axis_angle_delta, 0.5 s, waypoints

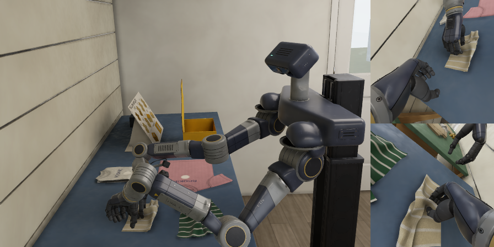R 613 0 15, 1 3 -100, 14 99 4, 17, tips 16 34 122, 21 65 124, 4 68 125, -12 66 122, -28 68 110. L 630 190 101, 6 -7 -100, -70 71 -9, 40, tips 14 -20 124, 21 -74 125, 4 -75 125, -13 -75 122, -28 -77 109. Base. Camera 403 1216 728, 2 -96 -29, -100 -1 -4

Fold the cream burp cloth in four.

right position: 0.0 0.6 -0.2; rotation: 1.00 0.06 -0.02 0.6; gripper: 0.5; thumb: 0.0 0.6 -0.1; index: 0.0 -0.5 0.0; middle: 0.0 -0.4 0.0; ring: 0.0 -0.4 0.0; little: 0.0 -0.4 0.0
left position: 0.1 0.0 0.0; rotation: 0.11 -0.52 0.85 0.6; gripper: 4.0; thumb: 0.0 0.0 0.0; index: 0.0 0.0 0.0; middle: 0.0 0.0 0.0; ring: 0.0 0.0 0.0; little: 0.0 0.0 0.0
base: 0.0 0.0 0.0
